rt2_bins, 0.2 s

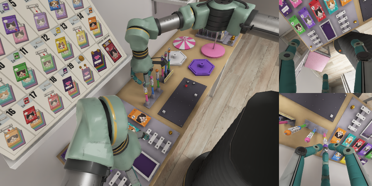R 597 -33 189, 0 5 -100, 7 100 5, 19, tips 0 -17 146, 15 8 146, -16 9 146. L 420 270 257, 0 0 -100, 0 -100 0, 142, tips 0 82 147, 71 -41 147, -71 -41 147. Camera 282 303 699, 45 -42 -79, -79 -59 -14

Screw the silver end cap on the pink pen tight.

0 128 128 128 127 124 211 221 128 128 128 128 128 128 128 128 128 128 128 128 128 128 128 0 128 128 128 128 128 128 128 128 128
